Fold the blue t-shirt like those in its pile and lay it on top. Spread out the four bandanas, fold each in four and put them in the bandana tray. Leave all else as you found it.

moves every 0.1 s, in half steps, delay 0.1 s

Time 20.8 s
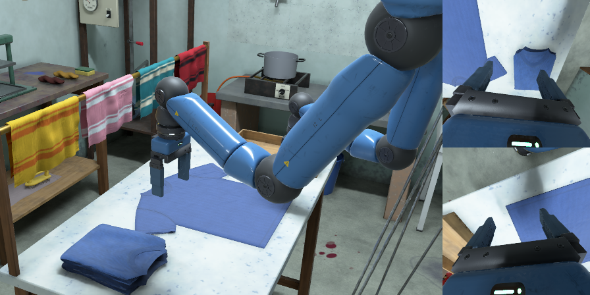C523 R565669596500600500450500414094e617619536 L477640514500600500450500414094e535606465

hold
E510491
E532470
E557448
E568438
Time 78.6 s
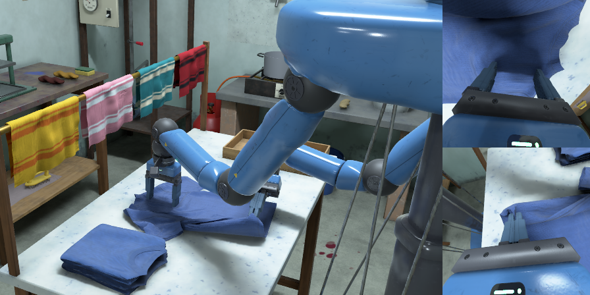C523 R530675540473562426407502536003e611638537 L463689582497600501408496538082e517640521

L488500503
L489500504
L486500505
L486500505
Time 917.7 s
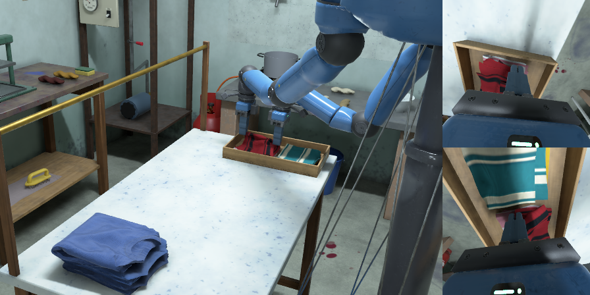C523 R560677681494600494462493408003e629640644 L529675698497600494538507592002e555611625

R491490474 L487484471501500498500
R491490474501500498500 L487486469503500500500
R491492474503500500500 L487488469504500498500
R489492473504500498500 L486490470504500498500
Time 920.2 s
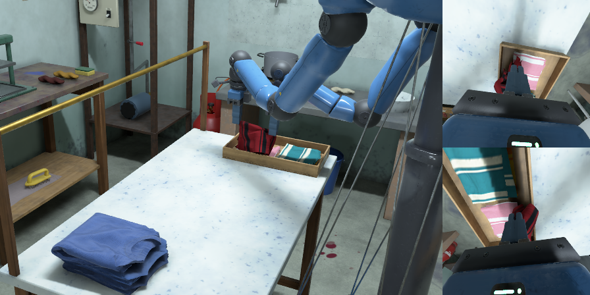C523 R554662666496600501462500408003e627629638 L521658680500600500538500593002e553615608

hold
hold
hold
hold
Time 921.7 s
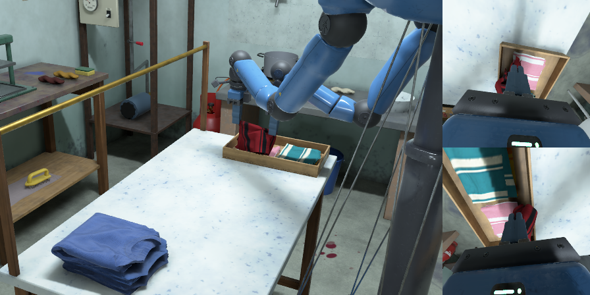C523 R554661666496600502462500408003e627629637 L521658680500600500538500593002e553615608

R500482497502500507500 L498482496500500503500
R501480496504500508500 L498480496
R499480494504500508500 L499478494500500503500
R499480494502498507500 L497478495
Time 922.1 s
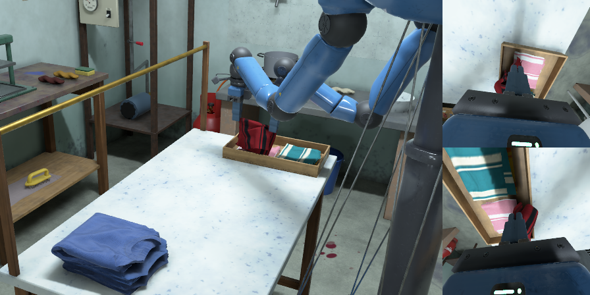C523 R554658665491600504462500408003e629630637 L521654679499600500538500593002e553616608

R501482496502498507500 L498482496502500501500
R500486497502500504500 L497486497502500501500
R500492497502502501500 L498492499
R500496500502500501500 L498494499
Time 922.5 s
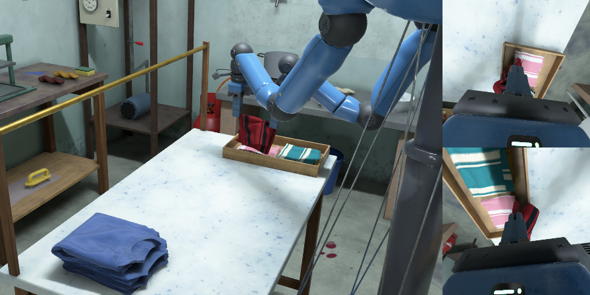C523 R554654664486599506462500407003e630630636 L521650678498600501538500593002e553616608

hold
hold
hold
hold
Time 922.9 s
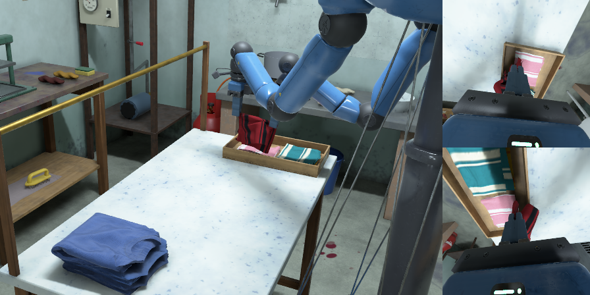C523 R554654665485599506463500407003e630630636 L521650678498600501538500593002e553616608

hold
B500501503
B499503514
B498505529
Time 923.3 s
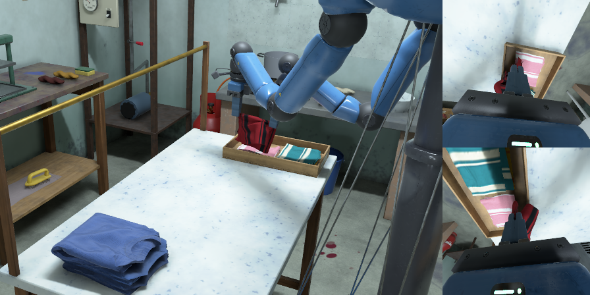C523 R553654664485599506464500407003e630630636 L520650677498600501537500593002e553616608

B498507543
B497509554
B496511563
B496511568
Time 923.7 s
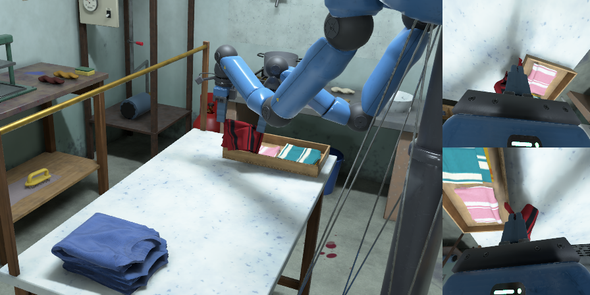C523 R539654648485599504477500403003e620630632 L504650657498600501523500597002e548616595

B496511570
B496511568
B497510562
B498509552
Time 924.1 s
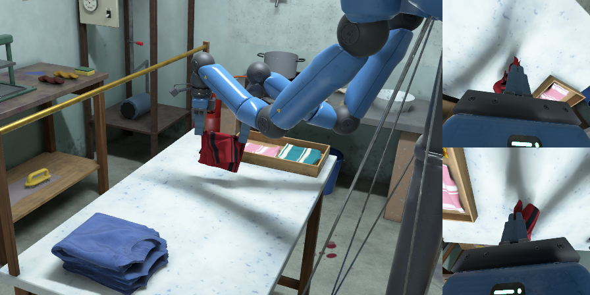C523 R523654622484599501498500400003e606630624 L487650623498600501502499600002e543616572

B498507540
B498504527
L502498504499500503500 B499502512
hold
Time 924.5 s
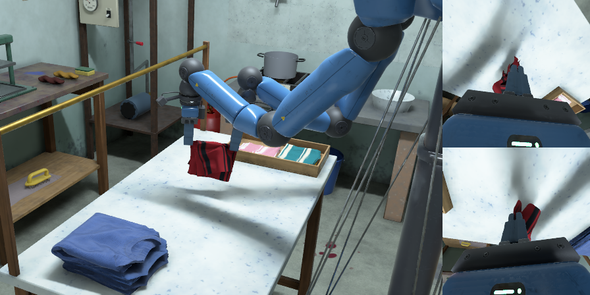C523 R517654608484599499509500400003e598630618 L481650604497600501491499600002e542616558

hold
hold
hold
hold
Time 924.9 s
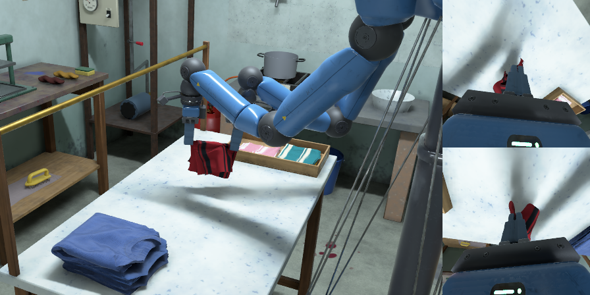C523 R517654608484599499509500400003e598630617 L481650605496600500492500600002e543616558

hold
hold
hold
hold
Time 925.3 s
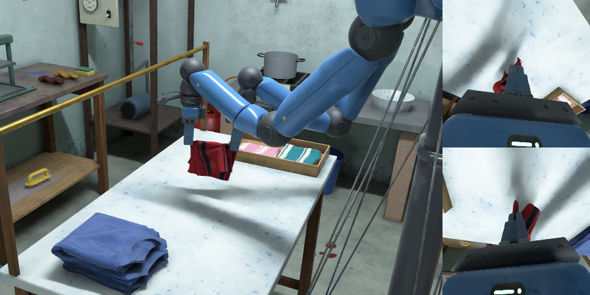C523 R517654608484599499509500400003e598630617 L481650605497600500492500600002e543616558

hold
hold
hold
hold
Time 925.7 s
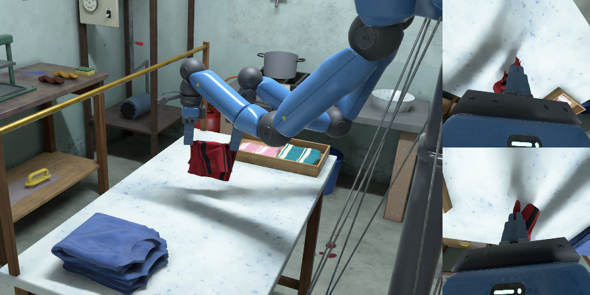C523 R517654608484599499509500400003e598630617 L481650605497600500492500600002e543616558

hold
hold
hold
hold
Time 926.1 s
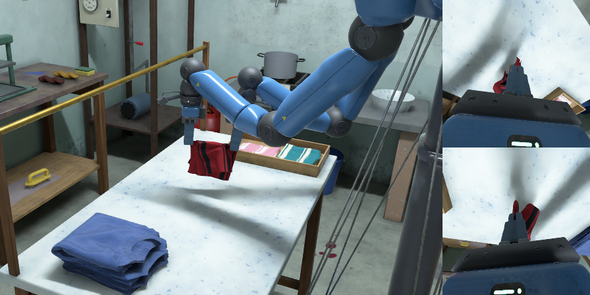C523 R517654608484599499509500400003e598630617 L481650605497600500492500600002e543616558

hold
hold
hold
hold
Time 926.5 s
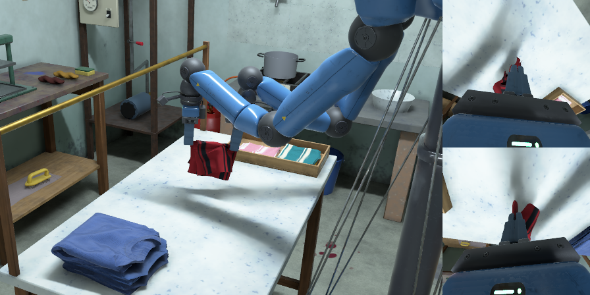C523 R517654608484599499509500400003e598630617 L481650605497600500492500600002e543616558

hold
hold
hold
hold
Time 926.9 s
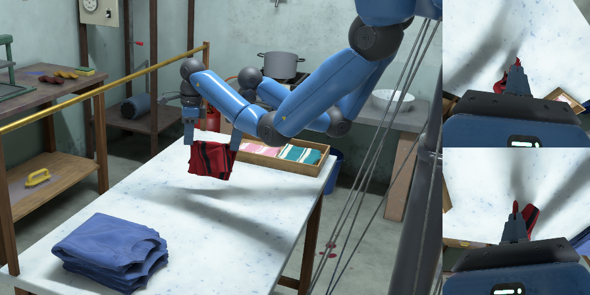C523 R517654608484599499509500400003e598630617 L481650605497600500492500600002e543616558

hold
R503502503 L505502502
R508504508502498499500 L508504503499498498500
R513506510504496498500 L512506503499496498500
R516508513503496497500 L516508506499494498500
R519510514503494497500 L518512506499492498500
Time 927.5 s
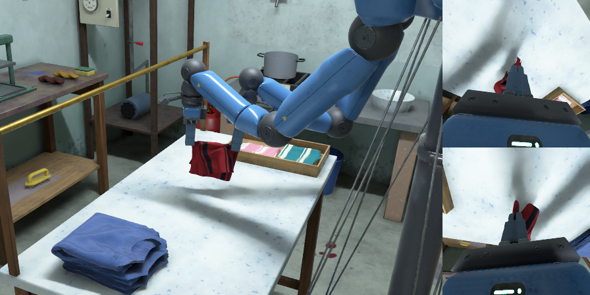C523 R519655610485599500511502401003e600631618 L484651606498600500490500599002e544617558

R518514512503494497500 L517514504498494496500
R515516511502496495500 L516514502498494496500
R514516507502496495500 L513516501499494498500
R512518503500496496500 L511516500
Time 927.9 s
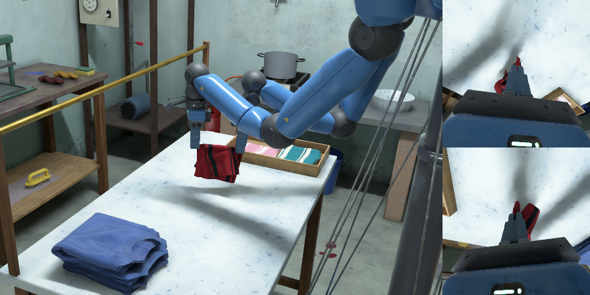C523 R522658612488599501514503401003e602632619 L487654607500600499485501599002e545617558

R511518500500498496500 L510516498500498500500
R510518498499500494500 L507518497
R507520495499500492500 L505520496
R503522492499500492500 L501522491503500501500
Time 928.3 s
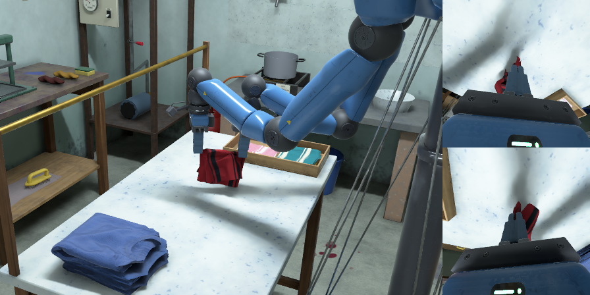C523 R524662612491600501516502401003e604632619 L489658606500600498483502599002e547619557

R502522488497500493500 L499522487
R502518484 L502518484
R505514481499498498500 L503514481
R504514483 L504514483
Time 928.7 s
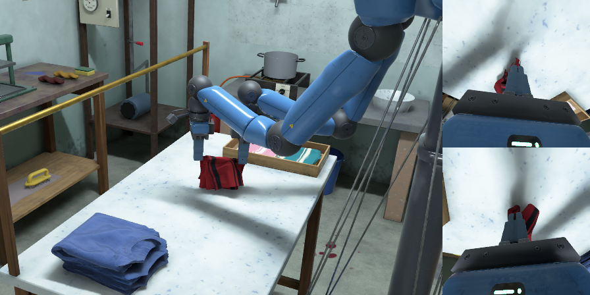C523 R525667610496600499516500401003e603632618 L489663604500600500483500599002e549621554

R503516488 L502514488
R502516495 L500514496
R501516502 L500516500
R500514504 L497514503
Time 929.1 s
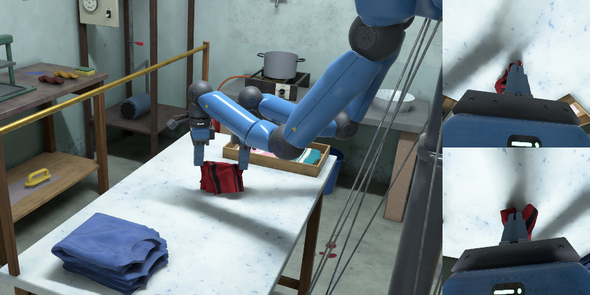C523 R525670607496600499517500401003e604632618 L490666601500600500483500599002e551623552

R500510504 L498510505
hold
hold
hold
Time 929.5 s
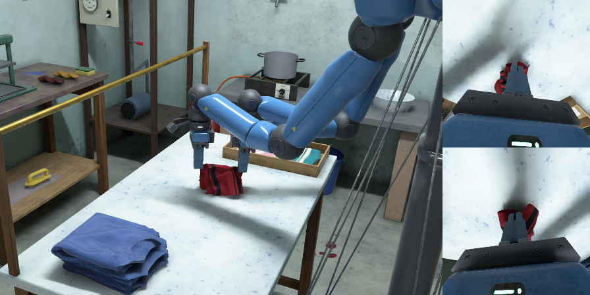C523 R525672608496600499517500401003e604632618 L490668602500600500483500599002e551623552

hold
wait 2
R502498495502500499500 L500496496503500501500
R503494488504500500500 L502492488504500500500
R505488481507500501500 L503488481507500501500
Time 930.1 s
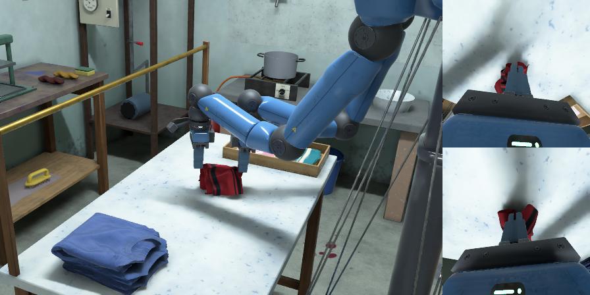C523 R525672607496600500517501401003e604632618 L490668602500600501484499599002e551623552

R505488476509500501500 L505486476510500502500
R507490471511500500500 L505490470512498502500
R507492471513502501500 L505494465513498501500
R505498472517502504500 L507498465514500503500
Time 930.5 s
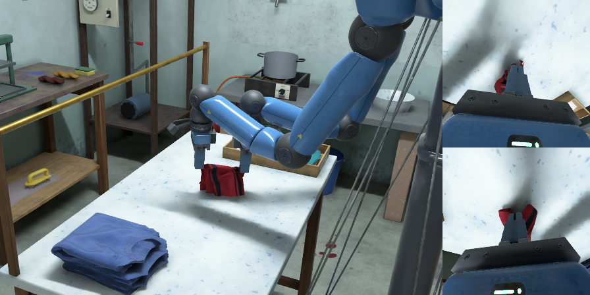C523 R526670602495600508516509402003e604632616 L491666596499600509483491598002e554626546

R505502472519500503500 L507504465517500504500
R506504473516500502500 L507508465519500503500
R506506473512500502500 L505510465518500501500
R504510474507500501500 L504514468516500502500
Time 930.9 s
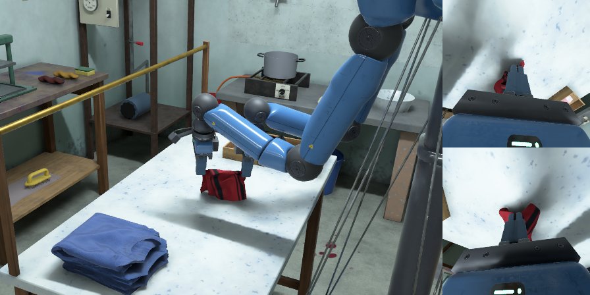C523 R527670595493598520515521404003e604632612 L492667588497598522484478596002e560630538

R505514476502500499500 L505518470514500503500
R505518476497500499500 L504522472512500502500
R505524476495500498500 L504526474512500502500
R506526478493500499500 L504528474512500502500
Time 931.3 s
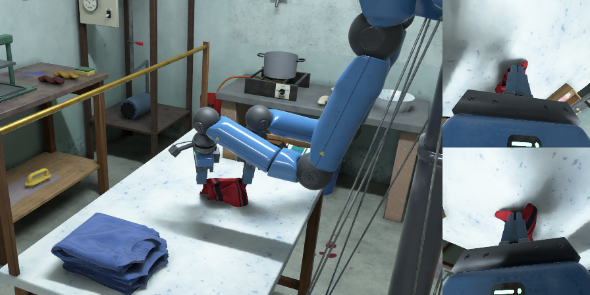C523 R528674590493597521515522404003e604632610 L493671581496595532484468593002e566633532

R505524481 L503526477509500501500
R505524481495500498500 L504528479506500499500
R505524481492500497500 L504528479506500499500
R504524483492500497500 L504530479506498499500
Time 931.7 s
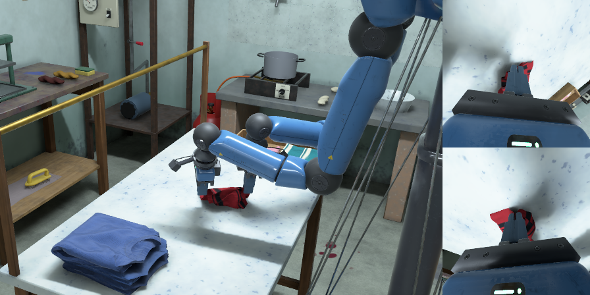C523 R529679585494598517516518403003e604632609 L494678576496592538484462591002e571634528

R504522483492500497500 L501530482504498500500
R503520486492500497500 L502528484504500498500
R504518490494500496500 L503524488504500498500
R503512492495500498500 L501520491
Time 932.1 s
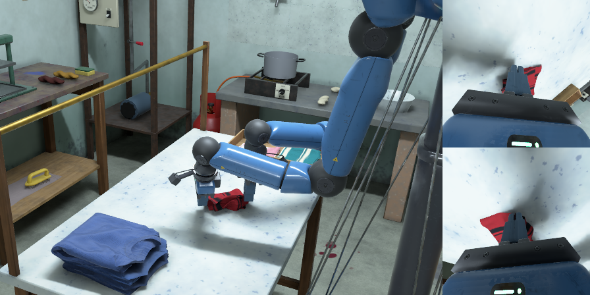C523 R529684582496599512516512402003e604631609 L495684572497591542483458589002e573635526

R502508495 L499514494
R502506499499500498500 L501504497500500500500
L500500500
hold
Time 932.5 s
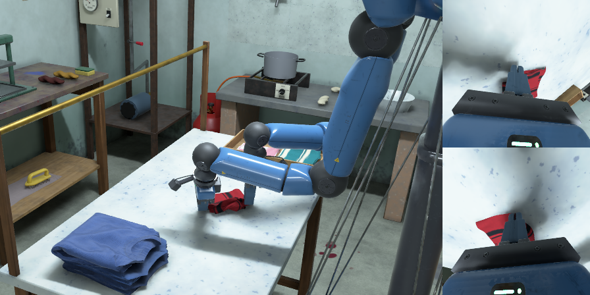C523 R530686581497599510516510402003e604631609 L495687571497591542483458589002e574635526

hold
R501500497498498501510 L499500498
R500500496496498500521 L500500496
R502500495493500499500 L501500493
R503498492493500499519 L502498488
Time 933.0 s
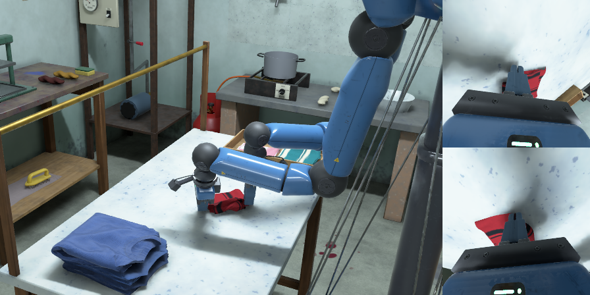C523 R530686580497600508517509402008e604632609 L495687571497591542483458589002e574635526

R502496490491500499500 L505500485
R501494487491500499500 L504500483
R500488489493500499500 L504500483
R499482494495500498500 L504500483
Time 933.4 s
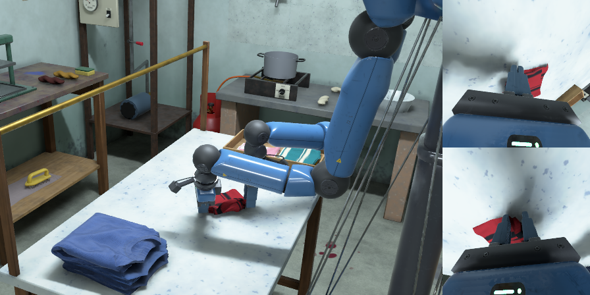C523 R530685578498600502517503401027e604632610 L496687568497591542483458589002e575635525

R499480503497496499500 L502500488
R498478510499490503500 L501498493
R495474515499484503500 L502498495
R492470521499480503503 L502500495
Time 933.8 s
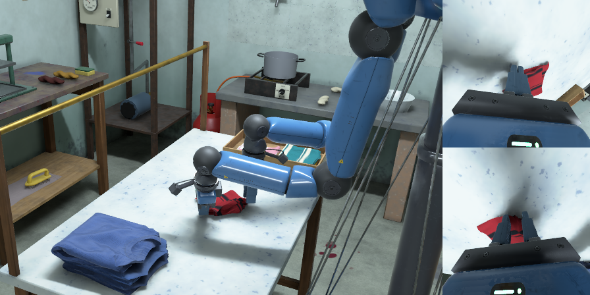C523 R530681578497600499520500402027e604632610 L496687565497591542483458589002e576635524

R487478525499476503500
R485492526500472500500
R482498525500470500500
R480498524499470503500
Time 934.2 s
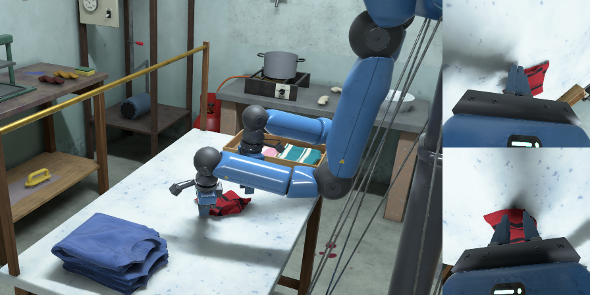C523 R527677584497600498541500409030e603632612 L496687564497591542483458589002e577635524

R480498524499470503500
R480498526499468503500
R480498524498468501500
R478498520500470500500
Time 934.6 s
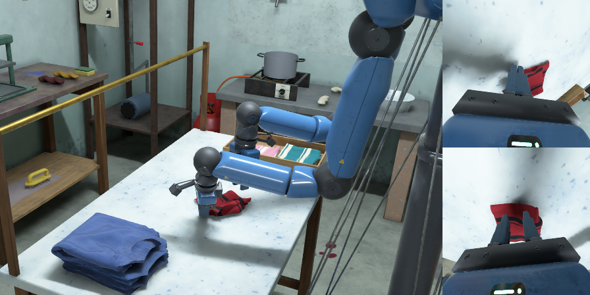C523 R523676589495600496559500420030e601631613 L496687564497591542483458589002e577635524

R478498520501470502500
R477500518499470503500
R477500516498470501500
R476498515500470500500
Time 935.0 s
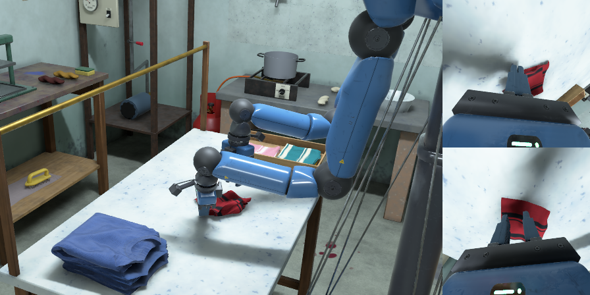C523 R518676594496600494577499436030e597630614 L496687564497591542483458589002e577635524

R477500512501470502500
R476500510501472502500
R477502508501472502500
R476504504501470502500
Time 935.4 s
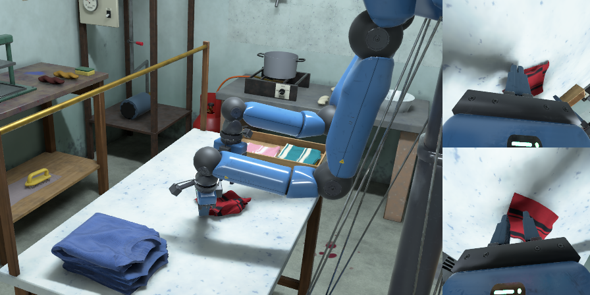C523 R512676597497600494589500455030e592628614 L496687565497591542483458589002e577635524

R473504503502470499500
R473506503502470499500
R474508500500470500500
R472510496500470500500
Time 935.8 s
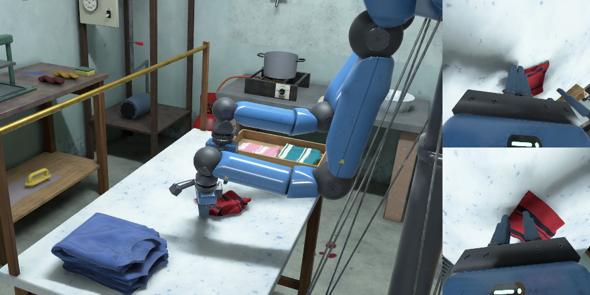C523 R506678597498600494597500478030e586625614 L496687564497591542483458589002e577635524

R472510495501470502500
R472510495501470502500
R475510493502472499500
R477508492502476499500
